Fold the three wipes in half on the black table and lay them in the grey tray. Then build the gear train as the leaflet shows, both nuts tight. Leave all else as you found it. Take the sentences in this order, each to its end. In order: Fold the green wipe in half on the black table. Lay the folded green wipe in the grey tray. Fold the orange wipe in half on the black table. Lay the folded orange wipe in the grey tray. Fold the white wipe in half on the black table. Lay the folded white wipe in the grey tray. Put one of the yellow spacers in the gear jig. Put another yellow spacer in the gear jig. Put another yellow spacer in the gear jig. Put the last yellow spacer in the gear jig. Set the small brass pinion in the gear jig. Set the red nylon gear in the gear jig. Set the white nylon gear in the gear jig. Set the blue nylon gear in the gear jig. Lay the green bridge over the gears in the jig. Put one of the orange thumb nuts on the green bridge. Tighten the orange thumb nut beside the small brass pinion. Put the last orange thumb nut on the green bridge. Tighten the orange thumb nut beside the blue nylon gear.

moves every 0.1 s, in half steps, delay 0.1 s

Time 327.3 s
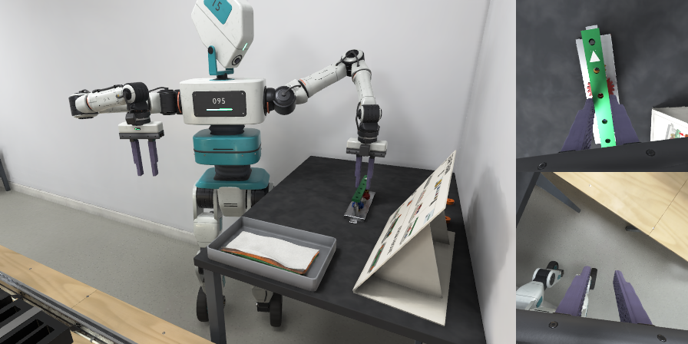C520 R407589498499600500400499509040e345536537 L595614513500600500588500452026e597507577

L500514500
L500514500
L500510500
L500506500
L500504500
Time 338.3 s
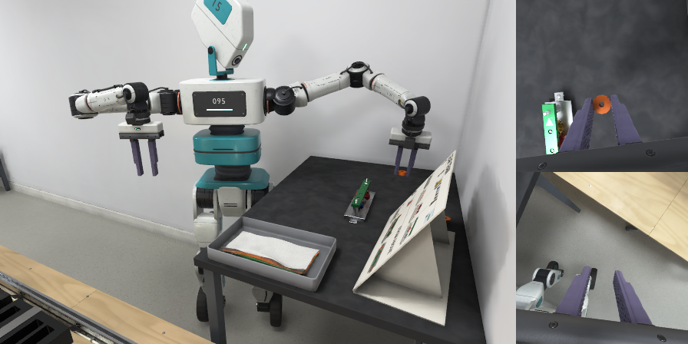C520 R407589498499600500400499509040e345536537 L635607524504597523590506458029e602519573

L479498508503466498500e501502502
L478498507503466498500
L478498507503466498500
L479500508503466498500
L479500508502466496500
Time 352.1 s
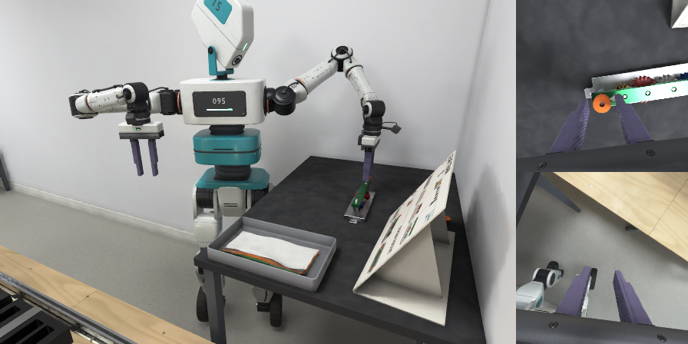C520 R407589498499600500400499509040e345536537 L606614534500600500452500412045e590503594

hold
L500500500500478500500
L500500500500454500500
L500500500500428500500e497488492
L500500500500410500500
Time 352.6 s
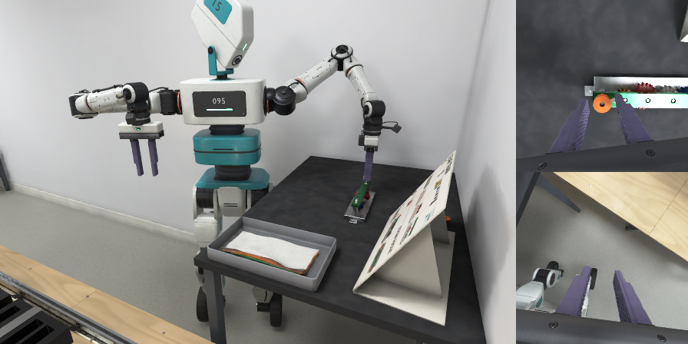C520 R407589498499600500400499509040e345536537 L606614534499600500474500403045e590502593

L500500500502400499500
L500500500500398500500
L500498500500398500500
L500498500500398500500
L499500498500398500500
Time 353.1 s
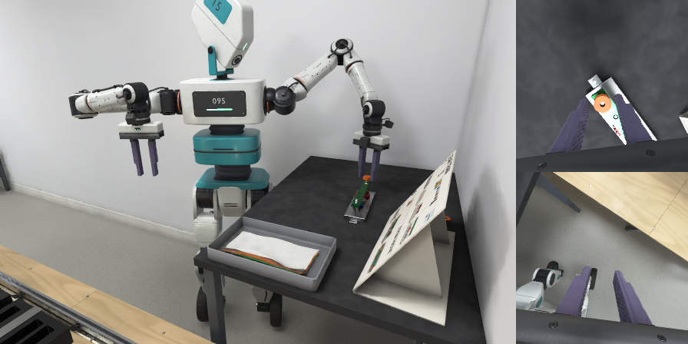C520 R407589498499600500400499509040e345536537 L606614535500600500563500423045e588497588

L499500498500400500500
L500500500500400500500e491478474
L500500500499398498500
L500500500499398498500
L500500500500398500500
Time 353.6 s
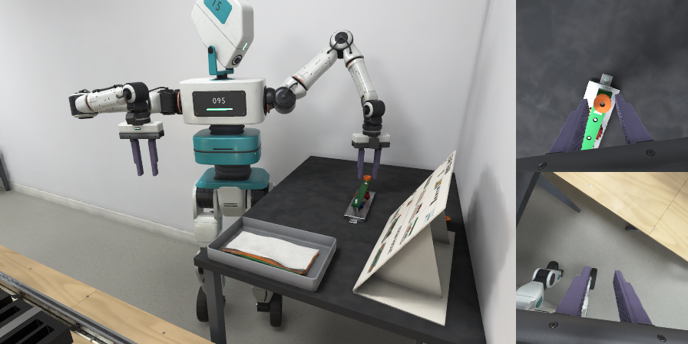C520 R407589498499600500400499509040e345536537 L606614534500600500600500498045e585490579

L500500500500398500500
L500500500500400500500
L500500500500400500500
L502500499500398500500
L500500500500398500500
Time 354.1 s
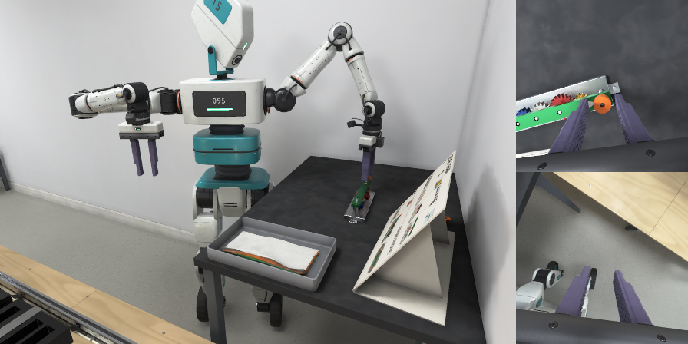C520 R407589498499600500400499509040e345536537 L606614534500600500551500586045e581484568

L500500500500400500500
L500500500500400500500
L500500500500400500500
L500500500500400500500
L500500500500400500500
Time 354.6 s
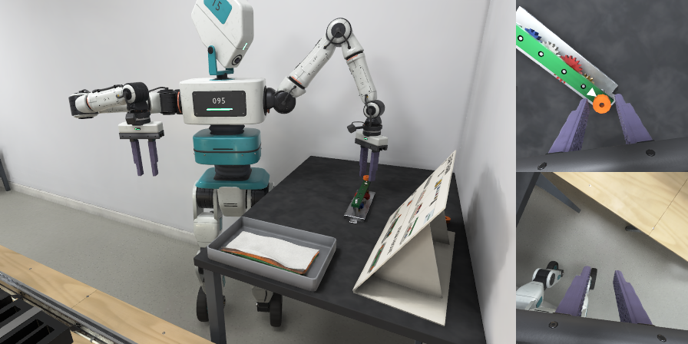C520 R407589498499600500400499509040e345536537 L606614534500600500467500594045e577481556

L500500500500400500500
L500500500500402500500
L500500500500420500500
L500500500500444500500
L500500500500470500500
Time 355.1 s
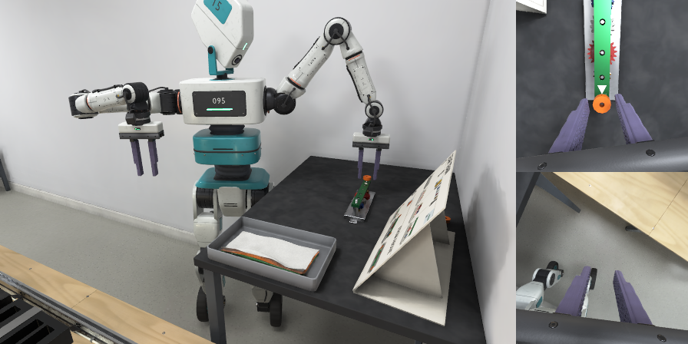C520 R407589498499600500400499509040e345536537 L606614534500600500404500528045e573480546

hold
hold
hold
L500502500
hold
hold
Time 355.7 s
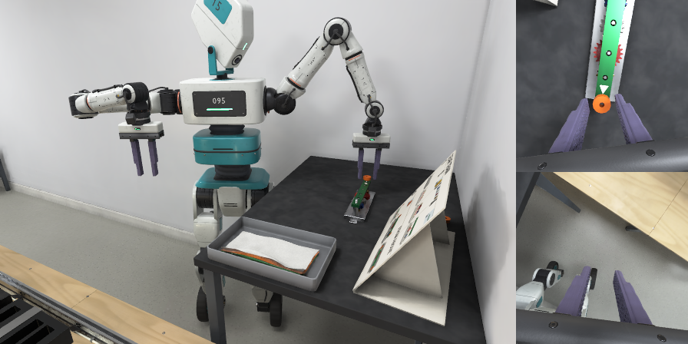C520 R407589498499600500400499509040e345536537 L606614534500600500402500520045e572480544

hold
L500500500500500500460
L500500500500500500460
L500500500500500500460
hold
L500500500500500500464
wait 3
L500502500
hold
L500504500
hold
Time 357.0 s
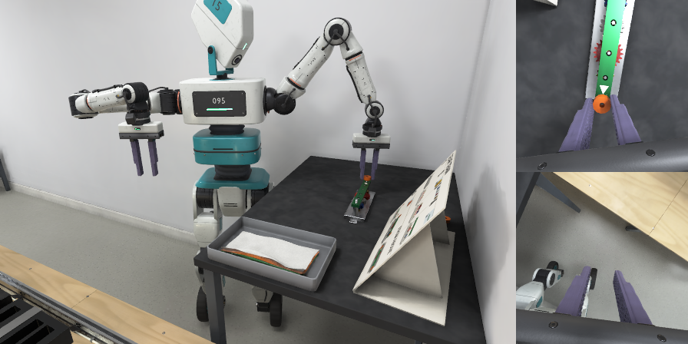C520 R407589498499600500400499509040e345536537 L606614534500600500402500520029e572481544

hold
L500504500500522500500
L500504500500548500500
L498504501500576500500
L498504501500596500500e519502546
L500504500500604500500
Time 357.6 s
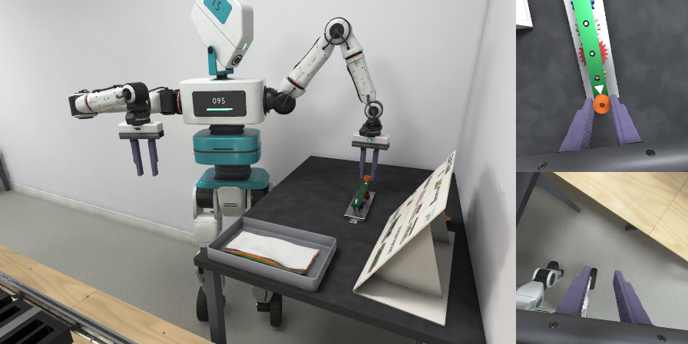C520 R407590498499600500400499509040e345536537 L606614534500600500414500551029e574480547

L500504500498606501500
L500504500498608501500
L500504500500608500500
L500504500500608500500
L500504500500608500500
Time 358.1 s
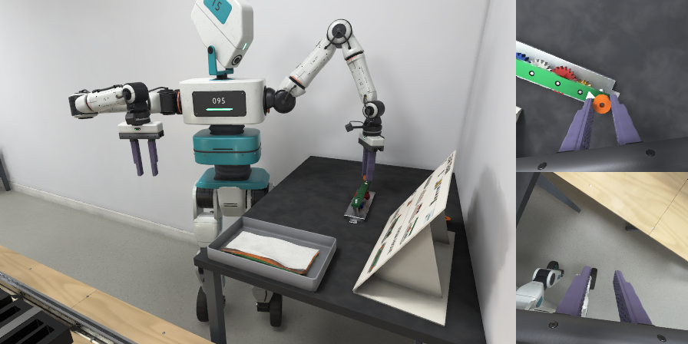C520 R407590498499600500400499509040e345536537 L606614534500600500495500600029e578482560

L500504500500608500500
L500504500500608500500
L500504500500608500500
L500504500500608500500
L500504500500608500500
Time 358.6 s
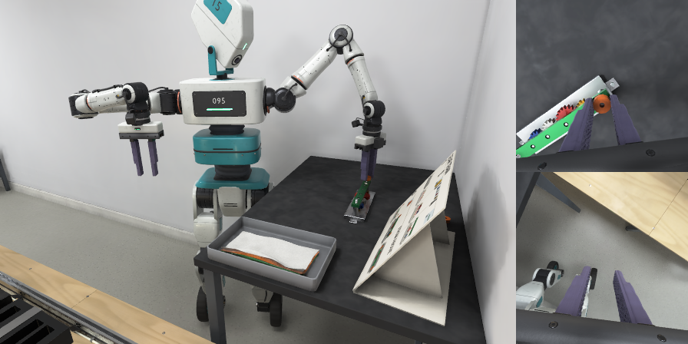C520 R407589498499600500400499509040e345536537 L606614534500600500587500549029e583486572

L500504500500608500500
L499504498500608500500
L499504498500608500500
L499504498500608500500
L499504498500608500500
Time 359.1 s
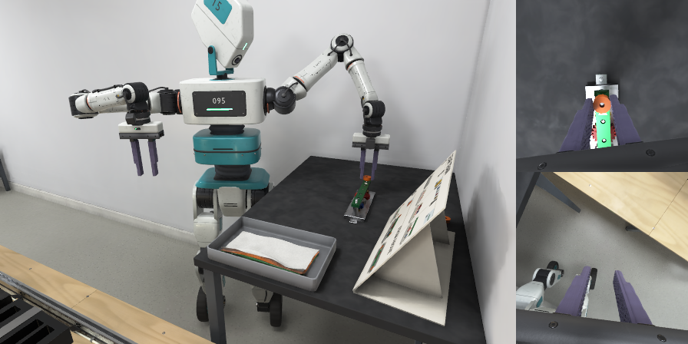C520 R407589498499600500400499509040e345536537 L606614534500600500592500462029e587493583

L499504498500606500500
L499504498500606500500
L499504498500608500500
L497504500500608500500
L497504500500608500500
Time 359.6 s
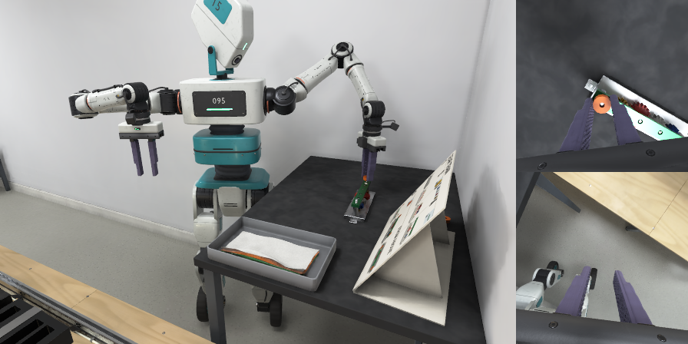C520 R407589498499600500400499509040e345536537 L607614534500600500508500400029e589500590

L497504500500608500500
L497504500500608500500
L498504501500604500500
L498504501500586500500
L498504501500562500500e504518509
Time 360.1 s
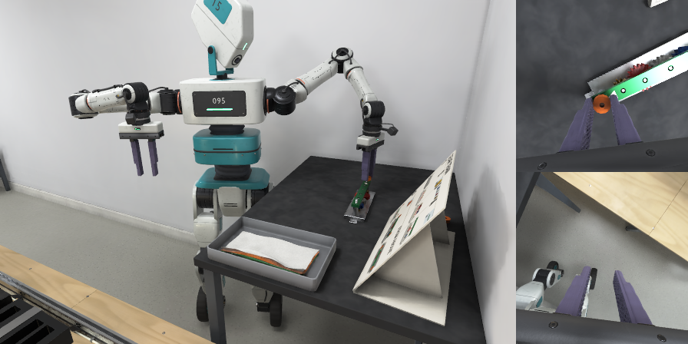C520 R407589498499600500400499509040e345536537 L606614534500600500422500437029e591505595

L498504501500534500500
hold
L498504501500504500500
hold
hold
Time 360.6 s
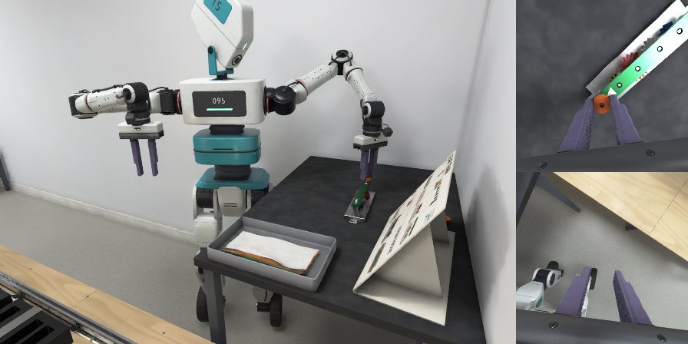C520 R407589498499600500400499509040e345536537 L606614534500600500411500455029e591507596

L498504501500500500514
L498502501
hold
hold
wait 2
L502500499500478500500
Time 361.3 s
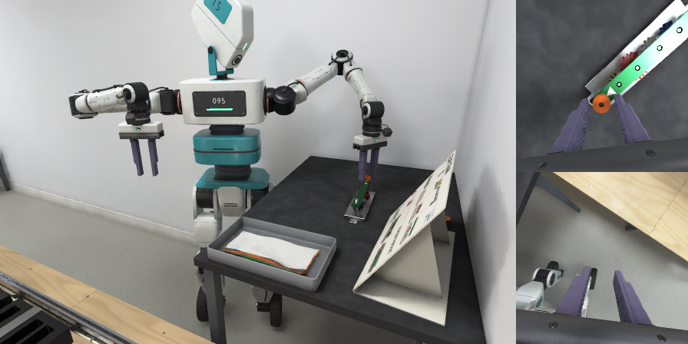C520 R407589498499600500400499509040e345536537 L606615534500600500411500455043e591507596

L502500499500450500500
L500500500500422500500
L500500500500402500500
L500500500500394500500
L500500500500392500500
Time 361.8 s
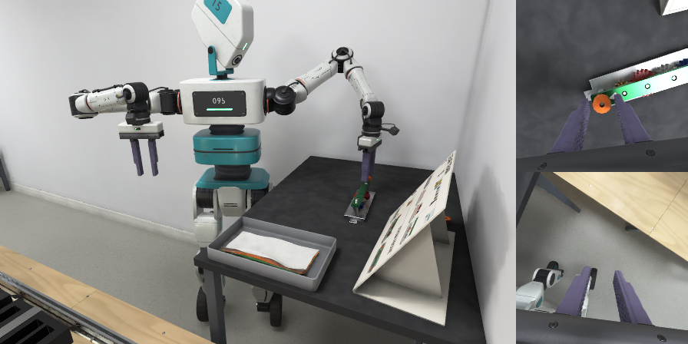C520 R407589498499600500400499509040e345536537 L606615534500600500438500421043e590504594

L500500500498392501500
L500500500498392501500e495482486
L500498500500390500500
L499500498500390500500
L500500500500392500500
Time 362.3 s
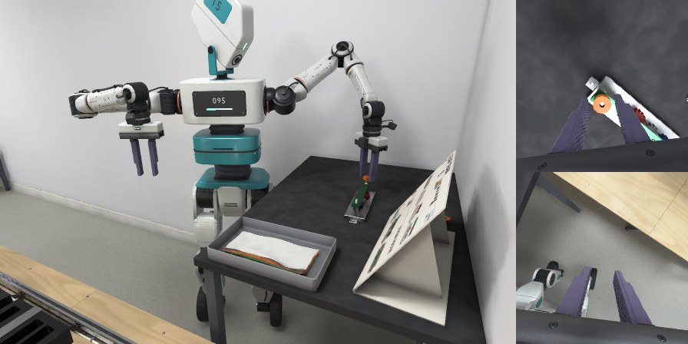C520 R407589498499600500400499509040e345536537 L606615534500600500545500411043e589498589

L500500500500392500500
L500500500500392500500
L500500500500392500500
L500500500500392500500
L500500500500392500500
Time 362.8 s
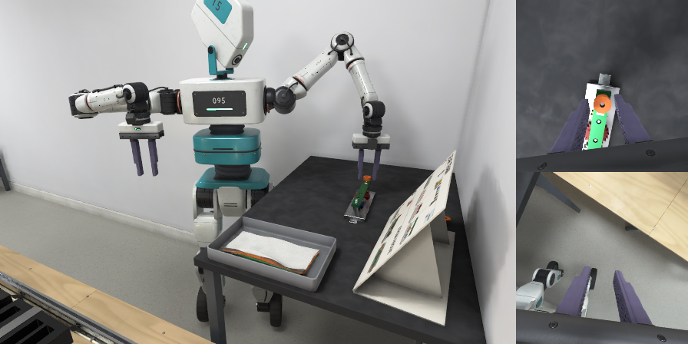C520 R407589498499600500400499509040e345536537 L606615534500600500598500482043e586491580

L500500500499392498500
L500500500499392498500
L500500500500392500500
L502500499500392500500
L500500500500392500500
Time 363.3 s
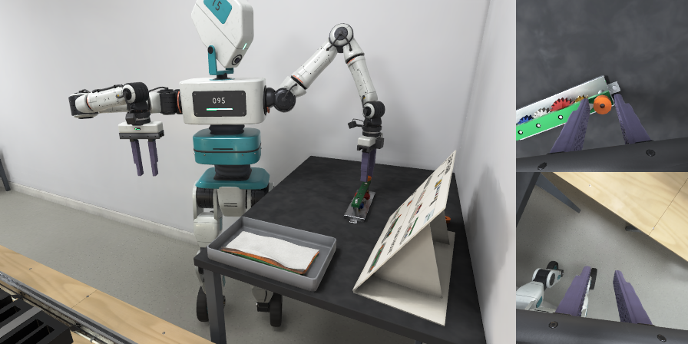C520 R407589498499600500400499509040e345536537 L606615534500600500558500581043e582485568

L500500500500392500500
L500500500500392500500
L500500500500392500500
L500500500500392500500
L500500500500392500500
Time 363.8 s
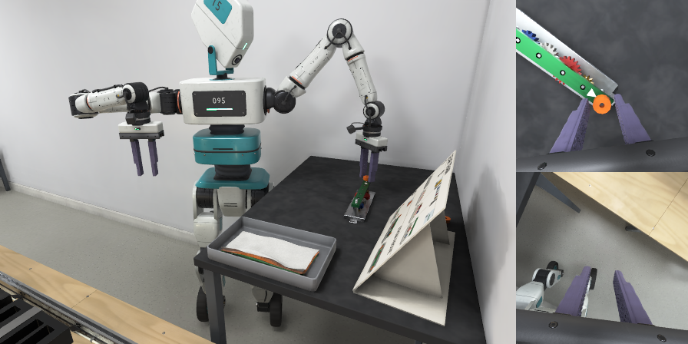C520 R407589498499600500400499509040e345536537 L606615534500600500460500592043e577481555

L500500500500392500500
L500500500500396500500
L500500500500416500500e489500478
L500500500500440500500
L498500501500468500500
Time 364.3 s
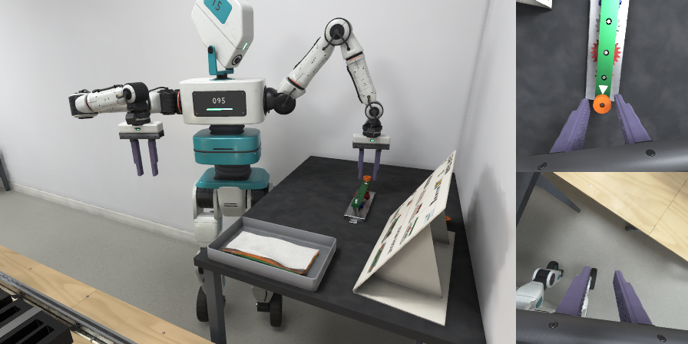C520 R407590498499600500400499509040e345536537 L606615534500600500402500520043e573481545

hold
hold
hold
L500500500498500501460
L500500500498500501460
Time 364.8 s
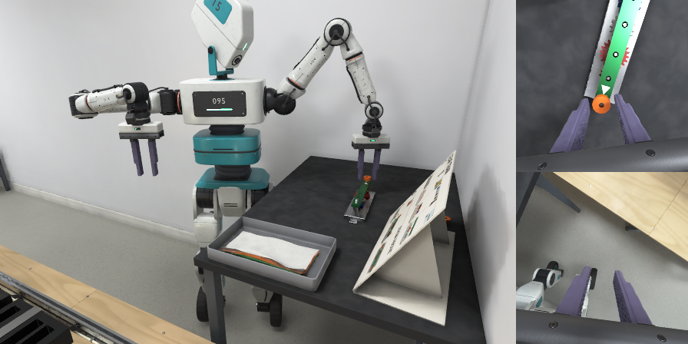C520 R407589498499600500400499509040e345536537 L606615534500600500400500506043e572481544

L500500500500500500460
hold
L499500498500500500472
hold
hold
hold
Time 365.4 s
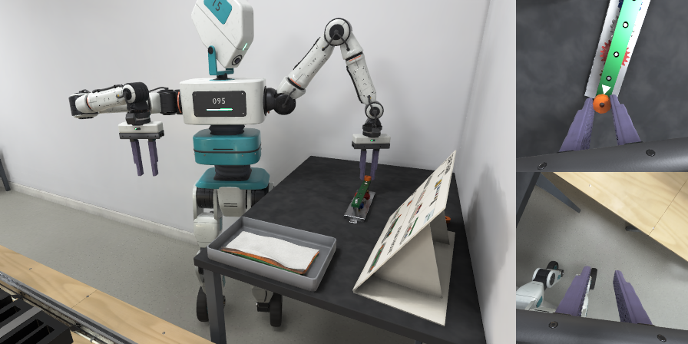C520 R407589498499600500400499509040e345536537 L606615534500600500400500506028e573481545

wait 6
L499500498500522500500
L499500498500550500500
L499500498500578500500
L499500498500598500500
L499500498500608500500
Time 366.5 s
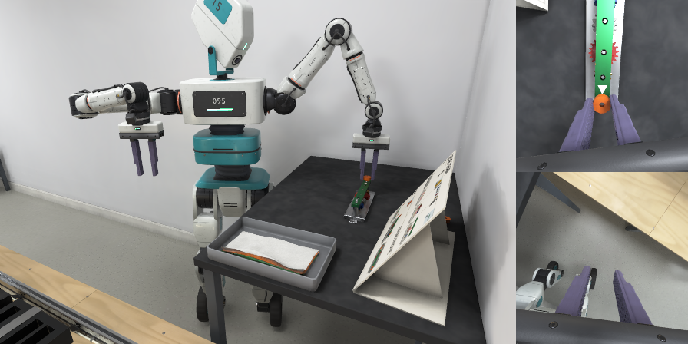C520 R407589498499600500400499509040e345536537 L606615534500600500408500539028e574481548

L499500498500610500500
L497500500500610500500
L497500500500610500500
L497500500500610500500
L497500500500612500500
